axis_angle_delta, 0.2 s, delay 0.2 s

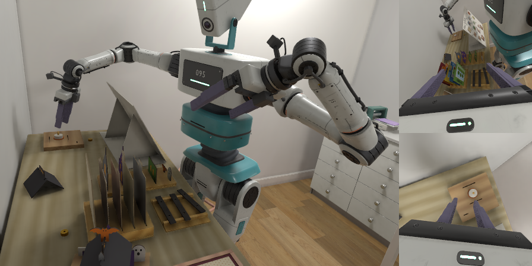R 463 -535 934, 17 -23 -96, -73 -69 3, 51. L 323 258 1204, 9 -79 -61, -96 9 -26, 128. Base. Camera 830 729 1398, -65 -67 -36, -74 67 10

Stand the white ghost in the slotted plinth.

right position: -0.9 8.3 2.0; rotation: -0.01 0.21 0.98 17.3; gripper: 2.0
left position: 0.0 0.0 0.0
base: 0.0 0.0 0.0
